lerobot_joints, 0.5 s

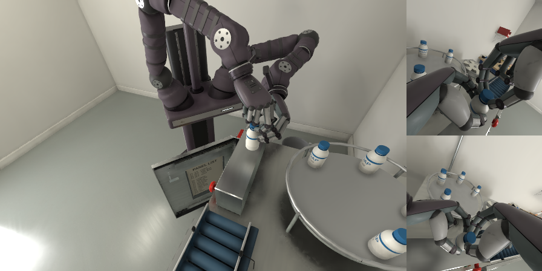R joints -59 25 -28 101 -26 34 32, 595 29 1195, 0 0 -100, 96 28 0, 20, tips 15 24 140, 24 59 141, 6 59 141, -9 32 69, -22 32 62. L joints 64 58 82 133 -139 32 139, 601 37 1154, 22 -84 -50, -97 -25 0, 36, tips 15 -10 140, 24 -60 141, 6 -61 141, -9 -37 58, -23 -36 52. Torso joints 588. Camera 968 -219 1574, -70 16 -69, 31 95 -10
{"right_j1.pos": -58.8, "right_j2.pos": 25.3, "right_j3.pos": -28.0, "right_j4.pos": 100.7, "right_j5.pos": -25.9, "right_j6.pos": 33.7, "right_j7.pos": 31.7, "right_grip.pos": 18, "right_thumb_x.pos": 15.5, "right_thumb_y.pos": 23.5, "right_thumb_z.pos": 139.6, "right_index_x.pos": 24.2, "right_index_y.pos": 58.7, "right_index_z.pos": 140.7, "right_middle_x.pos": 6.0, "right_middle_y.pos": 58.9, "right_middle_z.pos": 140.6, "right_ring_x.pos": -8.8, "right_ring_y.pos": 32.2, "right_ring_z.pos": 69.3, "right_little_x.pos": -22.3, "right_little_y.pos": 32.0, "right_little_z.pos": 61.9, "left_j1.pos": 63.9, "left_j2.pos": 57.9, "left_j3.pos": 81.5, "left_j4.pos": 132.7, "left_j5.pos": -139.4, "left_j6.pos": 32.2, "left_j7.pos": 139.1, "left_grip.pos": 32, "left_thumb_x.pos": 15.2, "left_thumb_y.pos": -9.7, "left_thumb_z.pos": 139.9, "left_index_x.pos": 23.6, "left_index_y.pos": -60.4, "left_index_z.pos": 140.9, "left_middle_x.pos": 6.3, "left_middle_y.pos": -61.1, "left_middle_z.pos": 141.0, "left_ring_x.pos": -9.0, "left_ring_y.pos": -36.6, "left_ring_z.pos": 57.8, "left_little_x.pos": -23.4, "left_little_y.pos": -35.6, "left_little_z.pos": 51.8, "t1.pos": 588.4}

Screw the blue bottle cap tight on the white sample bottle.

{"right_j1.pos": -70.4, "right_j2.pos": 31.9, "right_j3.pos": -40.4, "right_j4.pos": 99.6, "right_j5.pos": -29.9, "right_j6.pos": 40.0, "right_j7.pos": 57.0, "right_grip.pos": 3, "right_thumb_x.pos": 18.2, "right_thumb_y.pos": 54.7, "right_thumb_z.pos": 129.2, "right_index_x.pos": 20.7, "right_index_y.pos": 42.4, "right_index_z.pos": 134.3, "right_middle_x.pos": 5.7, "right_middle_y.pos": 42.4, "right_middle_z.pos": 133.0, "right_ring_x.pos": -8.8, "right_ring_y.pos": 33.2, "right_ring_z.pos": 62.6, "right_little_x.pos": -22.3, "right_little_y.pos": 33.0, "right_little_z.pos": 56.7, "left_j1.pos": 63.9, "left_j2.pos": 57.9, "left_j3.pos": 81.6, "left_j4.pos": 132.7, "left_j5.pos": -139.3, "left_j6.pos": 32.2, "left_j7.pos": 139.1, "left_grip.pos": 19, "left_thumb_x.pos": 18.0, "left_thumb_y.pos": -43.7, "left_thumb_z.pos": 131.9, "left_index_x.pos": 20.6, "left_index_y.pos": -41.5, "left_index_z.pos": 132.9, "left_middle_x.pos": 5.2, "left_middle_y.pos": -46.2, "left_middle_z.pos": 134.3, "left_ring_x.pos": -9.0, "left_ring_y.pos": -36.7, "left_ring_z.pos": 57.8, "left_little_x.pos": -23.4, "left_little_y.pos": -35.6, "left_little_z.pos": 51.7, "t1.pos": 588.5}
